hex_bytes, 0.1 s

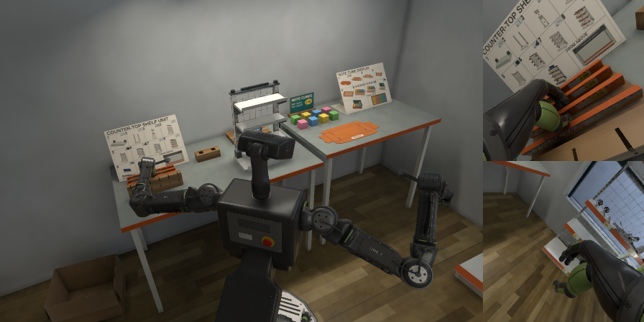R 656 860 950, 7 100 5, 78 -8 62, 42, tips 15 18 124, 24 75 125, 6 75 125, -10 40 66, -21 39 59. L -572 1015 1495, -7 98 17, 40 18 -90, 16, tips 15 -31 124, 24 -62 125, 7 -62 125, -10 -40 66, -22 -39 60. Base. Camera 1798, -4 53 85, 100 7 0

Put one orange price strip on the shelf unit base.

8008008008008008008FD800800800800800800800800800800800800800800800800800800800800800D61800800800800800800800800800800800800800800800800800800
